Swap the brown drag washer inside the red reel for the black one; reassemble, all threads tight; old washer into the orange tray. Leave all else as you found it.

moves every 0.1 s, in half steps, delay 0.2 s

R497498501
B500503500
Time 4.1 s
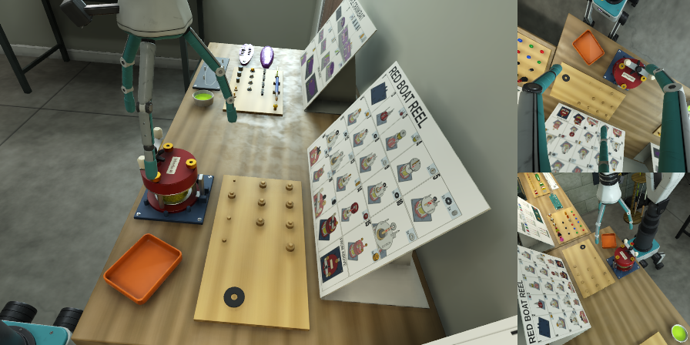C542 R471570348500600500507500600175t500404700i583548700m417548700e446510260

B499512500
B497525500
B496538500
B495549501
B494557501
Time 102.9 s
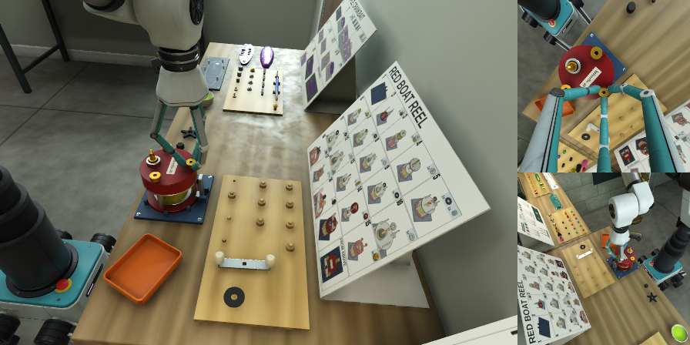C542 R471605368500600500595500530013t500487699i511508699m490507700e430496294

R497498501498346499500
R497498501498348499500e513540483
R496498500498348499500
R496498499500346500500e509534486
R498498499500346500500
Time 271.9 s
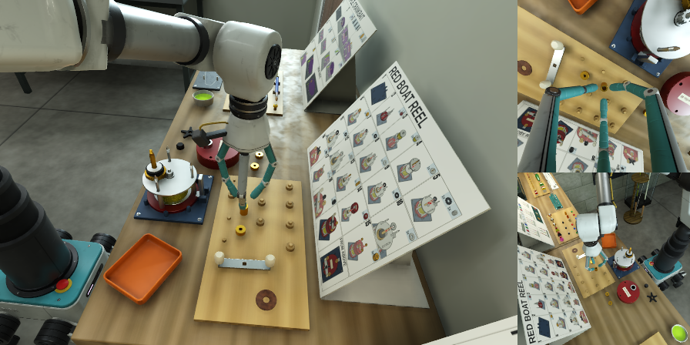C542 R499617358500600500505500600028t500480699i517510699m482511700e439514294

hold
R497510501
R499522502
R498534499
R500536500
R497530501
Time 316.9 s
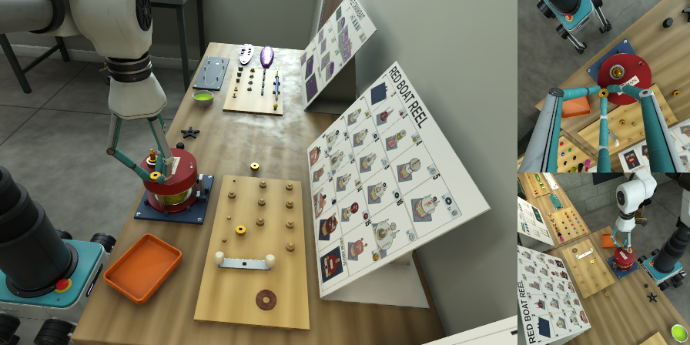C542 R456604358501600500597499524014t500486699i511506700m488507699e426511273

R496498499500654500500
R496498499498628499500
R494498498498582499500m509493496
hold
hold
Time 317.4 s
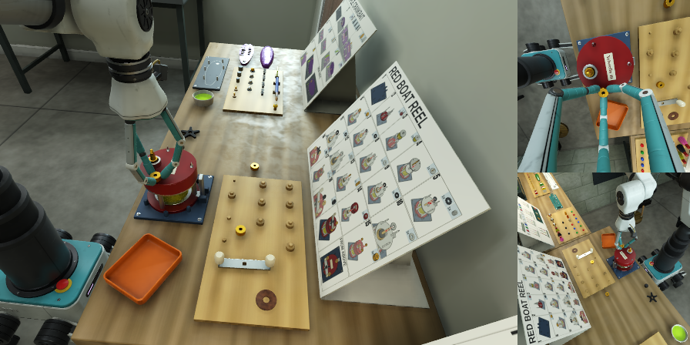C542 R457604358500600500570500428015t500485699i511506700m488507699e425505275

hold
hold
R496498499500492500500t500503499i490499497m507496497
R496496499500480500500t500501500i497500499m502499499e497500497
R496490499500440500500t500499500i501500500m499500500
R496484500497398501500t500499500i501501500m499501500
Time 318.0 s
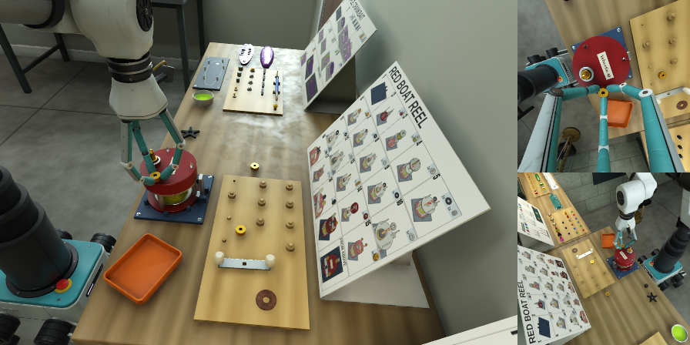C542 R457604357501600500563500422015t500485699i511506700m488507699e425505275

R496482500497364501500t500499500i501501500m498501500e504522489
R497484501500352500500t500498500m497502500e505528487
R497490501500348500500t500499500i501500500e505528487
R499494504500348500500i502501500e507532488
R499498504498348499500t500499500i503502499m499501500
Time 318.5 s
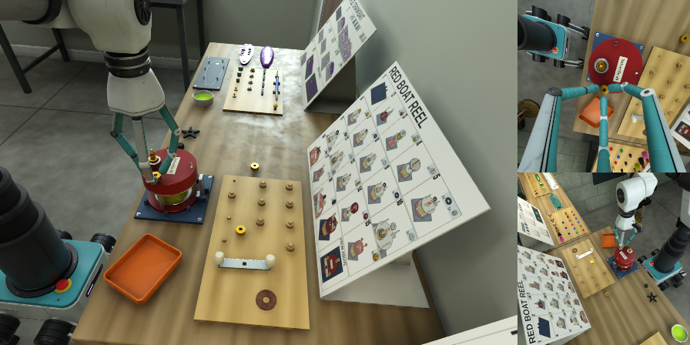C542 R456602357500600500598500480020t500483699i514508700m486508699e425507274

R499500504500348500500e507530492
R499498502500348500500i501501500m499501501
R497498501500348500500
R497498503498348499500e507532492
R499500502498348499500
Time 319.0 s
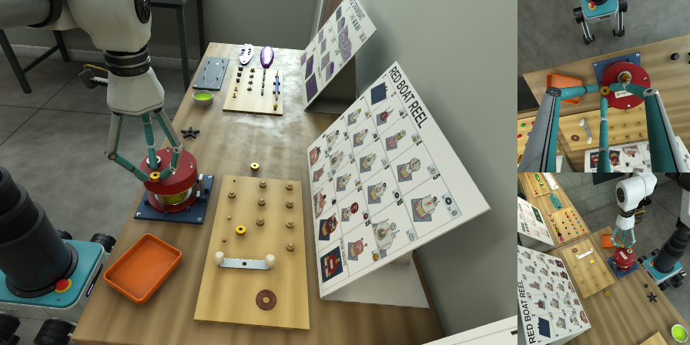C542 R456602357500600500563500578025t500481699i517509699m484510699e426513272

R499498504498348499500e507526494
R497498501500348500500
R497498501500348500500e501520492
R497498501500348500500
R499498502498348499500
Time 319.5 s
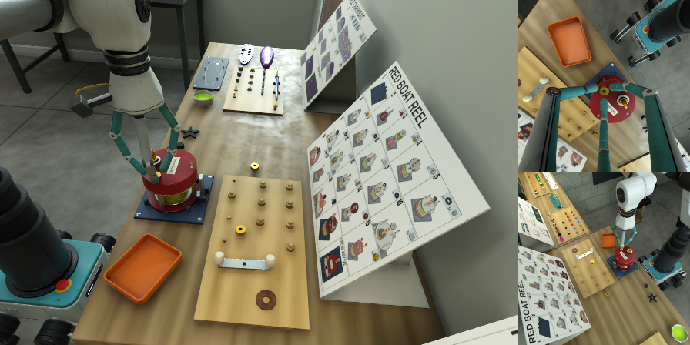C542 R456602357500600500450500586026t500481699i517509700m483510700e428520270

R499498504498348499500e504522495
R499498502498348499500
R497498503500348500500
R497498501500348500500e501526492
R497498501500348500500
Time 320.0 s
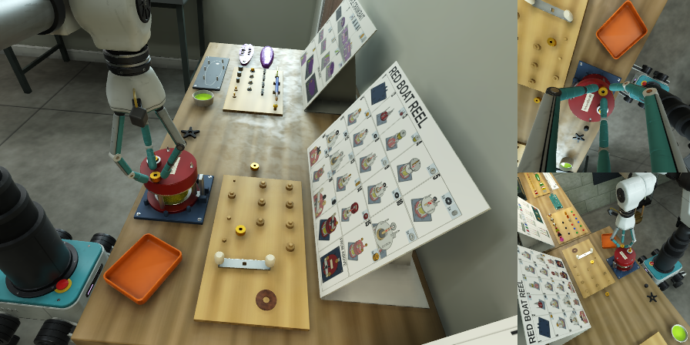C542 R456602357500600500400500495026t500481699i517509700m483510700e429524270

R499500502500348500500e501520496
R499504504500354500500
R499512504500396500500
R497516503500442500500
R497512501
